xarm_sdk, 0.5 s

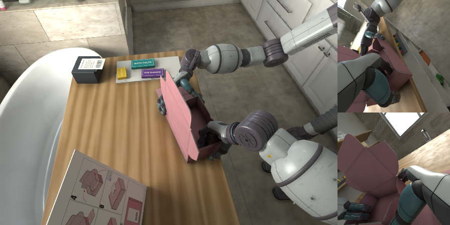R 777 -109 46, -17 95 -28, 98 18 2, 119, tips 21 -23 145, 30 142 144, 6 142 146. L 718 95 34, 32 22 -92, -19 97 17, 37, tips 21 -33 153, 30 -96 156, 6 -84 155. Base. Camera 897 405 723, -7 -59 -81, -99 14 -2
right.set_servo_cartesian([776.7, -109.4, 45.8, 176.3, -73.8, 104.1])
right.set_gripper_position(850)
right.move_thumb(21.4, -22.8, 145.5)
right.move_index(30.4, 141.7, 143.7)
right.move_middle(6.3, 142.1, 145.5)
left.set_servo_cartesian([718.3, 94.7, 34.2, 169.7, 20.5, -172.8])
left.set_gripper_position(265)
left.move_thumb(21.3, -32.6, 153.2)
left.move_index(30.4, -96.5, 155.7)
left.move_middle(5.5, -83.8, 154.7)
base.move(0.0, 0.0, 0.0)

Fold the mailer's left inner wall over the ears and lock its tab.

right.set_servo_cartesian([757.6, -110.3, 43.9, 178.2, -73.6, 95.3])
right.move_thumb(21.2, -4.7, 150.8)
right.move_index(29.2, 127.5, 148.7)
right.move_middle(5.9, 132.7, 147.8)
left.set_servo_cartesian([743.0, 99.4, 29.8, 172.9, 26.4, -178.6])
left.set_gripper_position(260)
left.move_thumb(21.5, -32.7, 153.2)
left.move_index(30.8, -94.9, 156.0)
left.move_middle(5.6, -83.2, 154.5)
base.move(0.0, 0.1, 0.0)
